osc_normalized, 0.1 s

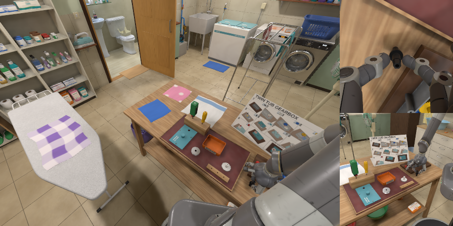R 357 -252 854, 5 -3 -100, 99 -16 5, 20, tips 0 -23 176, 30 98 175, 0 20 178, -30 97 175. Base. Camera 20 169 1680, 69 11 -71, 16 -99 0

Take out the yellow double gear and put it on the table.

[0.001, -0.001, 0.012, 0.000, 0.000, 0.000, 0.67, 0.000, 0.000, 0.000, 0.000, 0.024, -0.018, 0.000, 0.000, 0.000, 0.000, 0.038, -0.024, 0.000, 0.000, 0.000]
